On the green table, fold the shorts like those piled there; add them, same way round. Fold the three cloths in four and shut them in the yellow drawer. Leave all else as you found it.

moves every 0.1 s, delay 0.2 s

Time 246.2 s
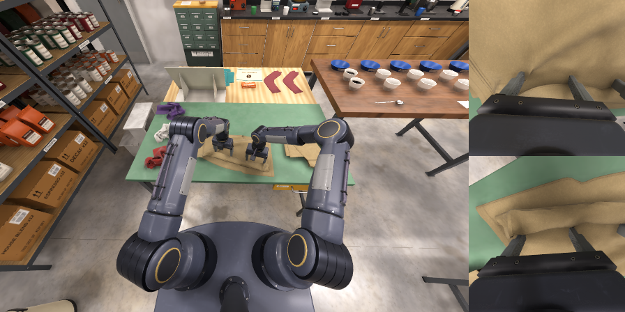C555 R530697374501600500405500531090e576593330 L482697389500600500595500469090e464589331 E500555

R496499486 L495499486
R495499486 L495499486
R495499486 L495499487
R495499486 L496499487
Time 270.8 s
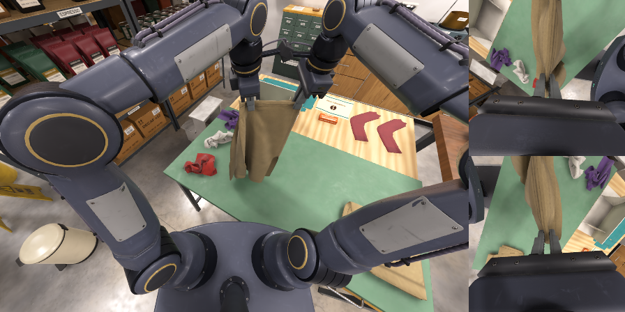C555 R547580351493598517494483598010e580538271 L512580349516597518505517402007e449536282 E500555

hold
hold
hold
hold
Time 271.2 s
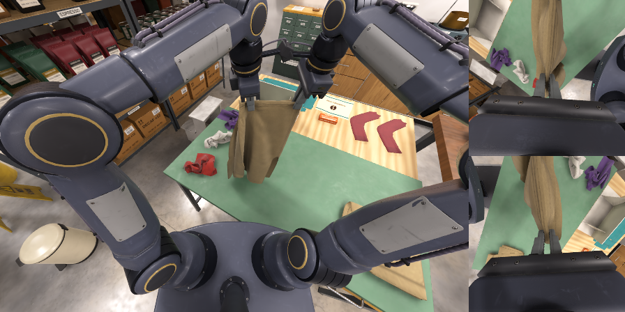C555 R547580351493598517494483598010e580538271 L512580349516597518505517402007e449536282 E500555

hold
hold
hold
hold
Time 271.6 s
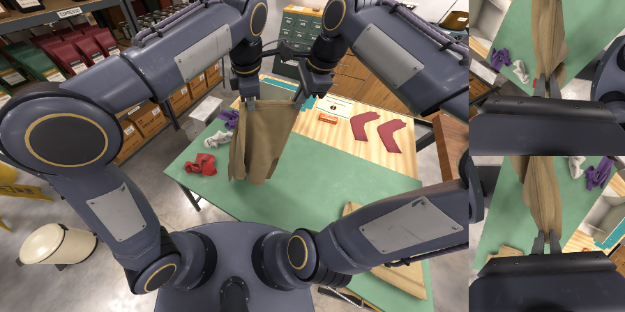C555 R547580351493598517494483598010e580538271 L512580349516597517505517402007e449536282 E500555

hold
hold
hold
hold
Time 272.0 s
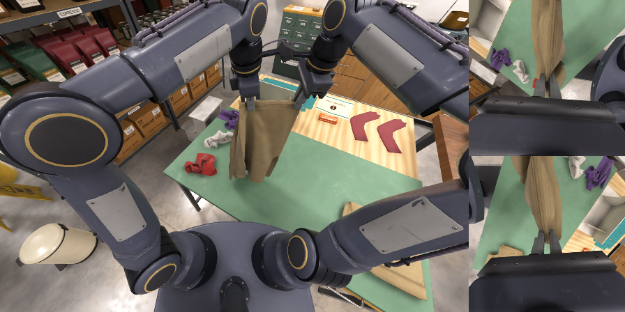C555 R547580351493598517494483598010e580538271 L512580349516597518505517402007e449536282 E500555

hold
hold
hold
hold
